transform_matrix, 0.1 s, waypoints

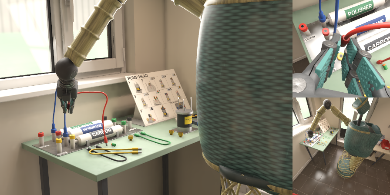R 859 -123 981, 43 -46 -78, -80 -59 -10, 13. Base. Camera -201 1024 1316, 49 -85 -19, -87 -50 -2
matrix: 0.415 -0.800 0.434 0.859 -0.665 -0.592 -0.455 -0.123 0.621 -0.099 -0.778 0.981; gripper: 0.013
base: 0.000 0.000 0.000

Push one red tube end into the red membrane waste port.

matrix: 0.374 -0.849 0.372 0.879 -0.685 -0.524 -0.506 -0.112 0.625 -0.065 -0.778 0.966; gripper: 0.000
